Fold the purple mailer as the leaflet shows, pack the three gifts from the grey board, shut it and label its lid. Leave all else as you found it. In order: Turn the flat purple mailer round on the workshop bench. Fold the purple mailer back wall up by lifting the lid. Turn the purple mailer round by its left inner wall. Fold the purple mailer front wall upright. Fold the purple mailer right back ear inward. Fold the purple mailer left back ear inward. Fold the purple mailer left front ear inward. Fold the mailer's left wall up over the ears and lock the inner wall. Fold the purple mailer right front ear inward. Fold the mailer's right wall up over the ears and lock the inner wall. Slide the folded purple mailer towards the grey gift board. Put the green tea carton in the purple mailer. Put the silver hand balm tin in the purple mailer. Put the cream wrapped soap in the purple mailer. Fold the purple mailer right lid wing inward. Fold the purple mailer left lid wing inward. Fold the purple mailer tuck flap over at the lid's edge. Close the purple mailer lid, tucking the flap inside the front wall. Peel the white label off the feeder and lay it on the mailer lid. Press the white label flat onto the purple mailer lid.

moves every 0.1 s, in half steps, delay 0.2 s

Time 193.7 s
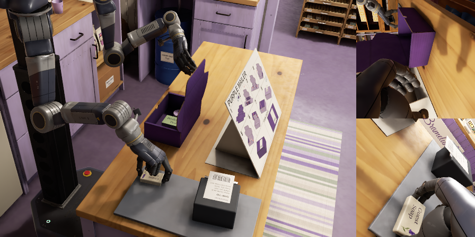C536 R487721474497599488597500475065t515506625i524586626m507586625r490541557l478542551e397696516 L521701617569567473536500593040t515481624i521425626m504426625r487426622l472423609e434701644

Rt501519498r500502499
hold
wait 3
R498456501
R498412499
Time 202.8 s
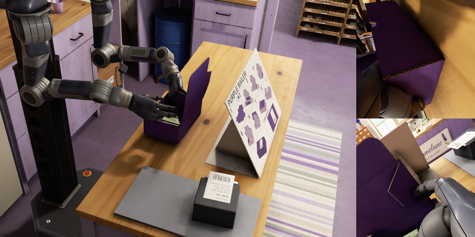C536 R498694536575537554558501419083t515497624i524595625m506596625r490541566l479539560e375698559 L520720574577558473536495593004t516464624i520445625m505445624r488446622l473448609e424701641

R536504514500520500500i500501500e533490540
R516500505e515496514
Ri500503500e502502499
hold
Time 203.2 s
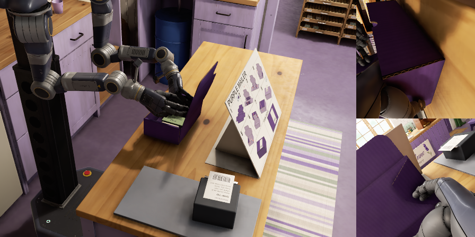C536 R508694540585537537540500408082t515497624i524592626m506596625r490541566l479539560e382696568 L520720574577558474535495593004t516465624i520446625m505445624r488446622l472448609e424701641

Ri501503500 Lt502473488m500503499l501501500
Ri501504499
hold
Ri501504499
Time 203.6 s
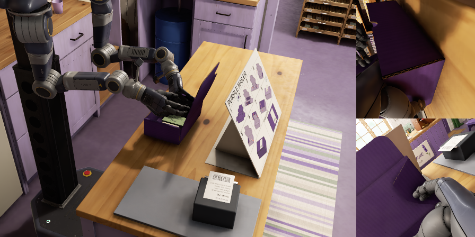C536 R509694540585537537539500408082t515497624i523594626m506596625r490541566l479539560e382696568 L520720574577558474535495594004t515465624i520446625m504445624r488446622l472448609e424701641

R499502498i502504499 L500500500500500500500
Ri502505499
hold
L496500499
hold
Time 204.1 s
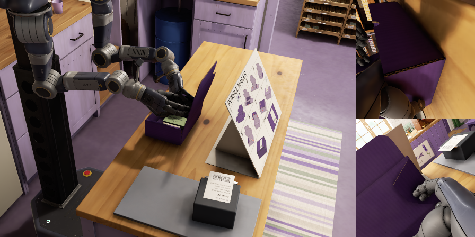C536 R509694540585537537540501408083t515497624i524595625m506596625r490541566l479539560e382696568 L520720574577559475534494594004t515465624i520446625m504445624r488446622l472448609e425701641

Ri500503500 L498498501500500500500
hold
Lt502472488m500502500
hold
